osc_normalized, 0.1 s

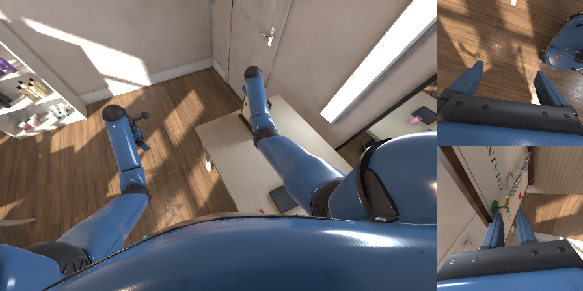R 765 -349 304, 41 -27 -87, -24 89 -39, 26. L 583 272 270, 9 -6 -99, -93 -37 -6, 94. Base. Camera 97 -14 940, 49 -10 -86, -20 -98 0

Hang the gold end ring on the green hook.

[-0.018, 0.046, 0.025, 0.000, 0.000, 0.000, 0.31, 0.000, 0.000, 0.000, 0.000, 0.000, 0.000, -1.00, 0.000, 0.000, 0.000]
